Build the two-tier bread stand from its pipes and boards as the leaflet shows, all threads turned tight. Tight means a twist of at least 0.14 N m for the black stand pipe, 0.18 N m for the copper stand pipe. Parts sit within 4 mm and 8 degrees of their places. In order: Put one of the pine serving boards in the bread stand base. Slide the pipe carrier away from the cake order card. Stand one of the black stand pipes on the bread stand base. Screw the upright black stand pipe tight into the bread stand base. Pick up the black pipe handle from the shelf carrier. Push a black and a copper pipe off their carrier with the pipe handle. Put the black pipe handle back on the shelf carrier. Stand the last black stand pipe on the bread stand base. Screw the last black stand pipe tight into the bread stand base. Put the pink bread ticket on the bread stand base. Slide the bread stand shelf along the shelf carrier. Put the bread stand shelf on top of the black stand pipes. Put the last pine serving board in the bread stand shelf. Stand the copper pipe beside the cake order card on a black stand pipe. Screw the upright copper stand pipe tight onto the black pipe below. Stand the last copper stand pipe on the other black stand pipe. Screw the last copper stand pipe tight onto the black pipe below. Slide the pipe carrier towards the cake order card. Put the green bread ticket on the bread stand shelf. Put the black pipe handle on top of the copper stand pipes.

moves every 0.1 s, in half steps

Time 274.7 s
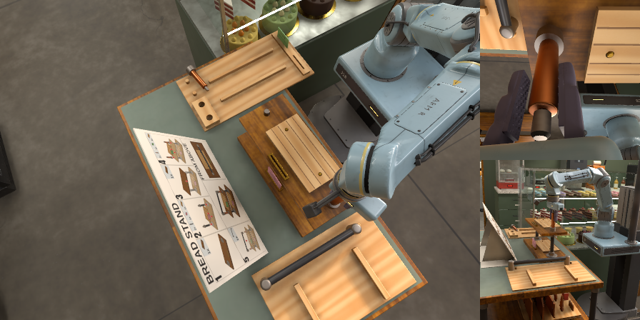C571 R547657280500600499423501564029e605602338

R495500489500392500500
R496500486502396499500
R498500486502394499500
R501500487500394500500
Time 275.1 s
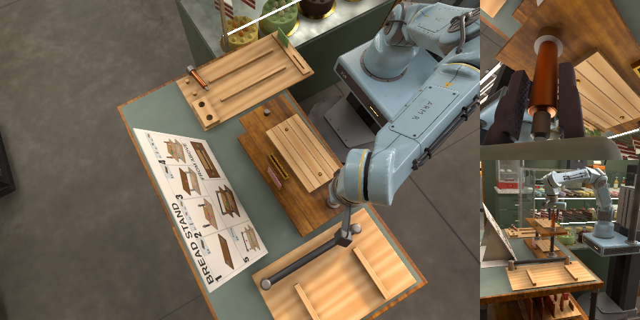C571 R546657277500600499401500489029e601603338

R506500489500392500500
R508500490500394500500
R508500490500392500500
R510500493500396500500
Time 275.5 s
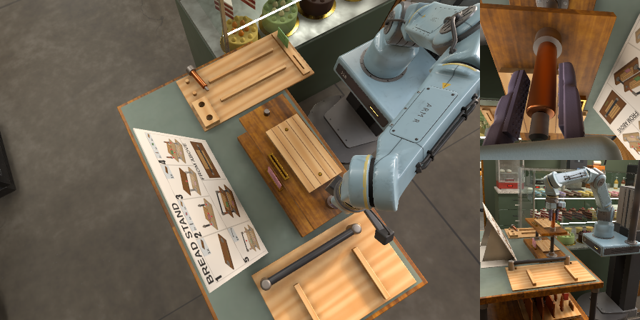C571 R548656275500600499440499420029e598602339

R511500495502396499500
R512500497502396499500
R513500499500398500500
R514500502500398500500
